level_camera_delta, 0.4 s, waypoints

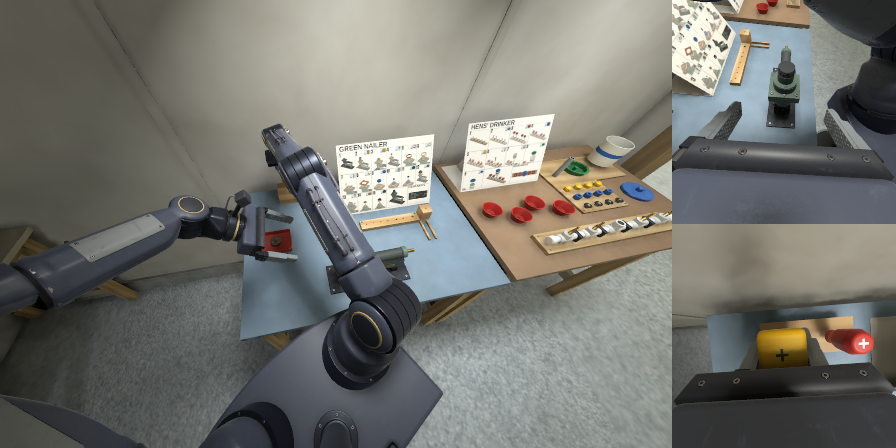R -215 618 755, -8 91 41, 98 0 20, 42. L -118 480 315, 80 58 16, 20 0 -98, 110. Base. Head -41 53. Camera 1589, 0 80 60, 100 0 0

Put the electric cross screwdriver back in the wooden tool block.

R500500500500500500520 L500501500500500501500 B500500500
